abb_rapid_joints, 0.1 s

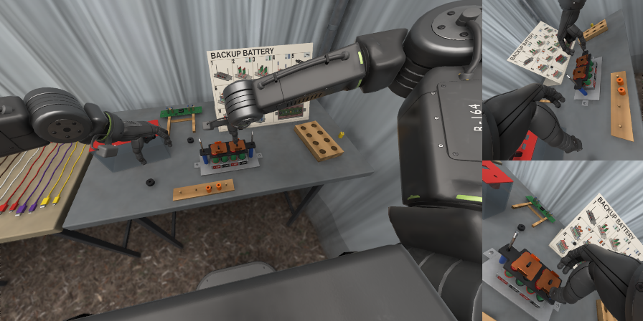R joints 115 30 -115 118 64 -70 94, 501 -64 140, 0 -3 -100, 100 0 0, 33, tips 12 17 104, 20 62 106, 5 62 105, -9 34 56, -18 33 50. L joints 123 60 -123 124 90 -43 18, 465 159 157, 0 0 -100, -71 71 0, 68, tips 12 1 104, 20 -80 106, 5 -80 105, -9 -34 55, -18 -33 50. Torso joints 626. Base. Camera 127 -14 508, 59 -12 -80, -19 -98 0
T_ROB_R: MoveAbsJ [114.7,29.9,-114.9,118.0,64.4,-70.1,94.4], vmax, fine, tool0;
T_ROB_R: g_MoveTo 32.9;
T_ROB_R: Set_thumb [12.2,16.7,104.3];
T_ROB_R: Set_index [19.9,62.4,105.5];
T_ROB_R: Set_middle [4.9,61.9,105.5];
T_ROB_R: Set_ring [-8.6,33.6,55.5];
T_ROB_R: Set_little [-17.7,32.9,50.0];
T_ROB_L: MoveAbsJ [122.8,60.1,-122.7,123.5,90.2,-42.7,18.4], vmax, fine, tool0;
T_ROB_L: g_MoveTo 68.4;
T_ROB_L: Set_thumb [12.4,1.4,104.3];
T_ROB_L: Set_index [20.2,-79.7,105.6];
T_ROB_L: Set_middle [5.1,-79.7,105.3];
T_ROB_L: Set_ring [-8.6,-34.0,55.4];
T_ROB_L: Set_little [-18.1,-32.6,49.9];
Set_torso [625.6];
Set_base [0.0,0.0,0.0];

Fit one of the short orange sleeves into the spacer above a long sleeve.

T_ROB_R: MoveAbsJ [118.8,24.0,-116.6,123.9,66.0,-71.2,105.2], vmax, fine, tool0;
T_ROB_R: g_MoveTo 29.9;
T_ROB_R: Set_thumb [13.2,21.7,103.3];
T_ROB_R: Set_index [19.9,61.4,104.5];
T_ROB_R: Set_middle [4.9,59.9,104.5];
T_ROB_R: Set_ring [-8.6,33.6,53.5];
T_ROB_R: Set_little [-17.7,32.9,48.0];
T_ROB_L: MoveAbsJ [122.9,60.1,-122.6,123.5,90.4,-42.8,18.3], vmax, fine, tool0;
T_ROB_L: g_MoveTo 68.1;
T_ROB_L: Set_thumb [12.3,1.2,104.4];
T_ROB_L: Set_index [20.1,-79.1,105.6];
T_ROB_L: Set_middle [5.1,-79.9,105.3];
T_ROB_L: Set_ring [-8.6,-34.0,54.8];
T_ROB_L: Set_little [-17.5,-32.7,49.2];
Set_torso [624.6];
Set_base [0.1,0.0,0.0];
